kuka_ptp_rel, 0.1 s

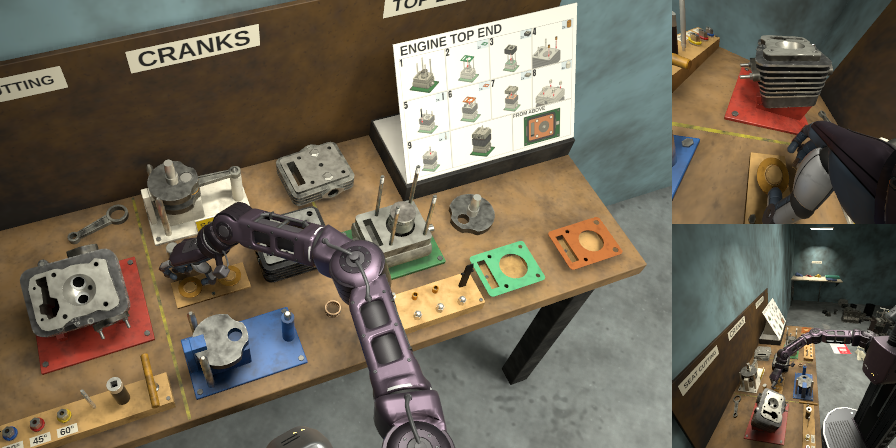R joints 84 28 -102 57 119 -44 -27, 628 -91 40, -12 12 -99, 71 71 0, 31, tips 12 9 91, 13 69 92, 5 37 62, -9 34 56, -18 33 50. Torso joints 583. Base. Camera -32 86 1210, 43 -35 -83, -58 -81 4

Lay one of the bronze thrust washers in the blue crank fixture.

PTP_REL {A1 -0.11, A2 -0.03, A3 0.06, A4 -0.08, A5 -0.03, A6 0.02, A7 -0.06}
